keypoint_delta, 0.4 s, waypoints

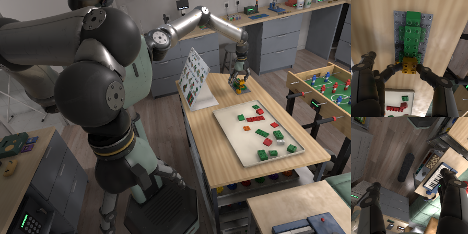R -120 346 215, 0 100 0, 72 0 69, 126, tips 0 -75 145, 23 74 147, 0 74 147, -23 74 147. L 321 754 1299, -1 100 -1, 99 1 17, 25, tips 0 22 144, 23 -78 145, 0 -20 146, -23 -78 145. Base. Camera 1631, -11 60 79, 99 17 0

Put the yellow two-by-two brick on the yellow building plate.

R500500500501500501501500501 L500517501487500498514501503t500477491i500500500m500532484r500500500 B500500500
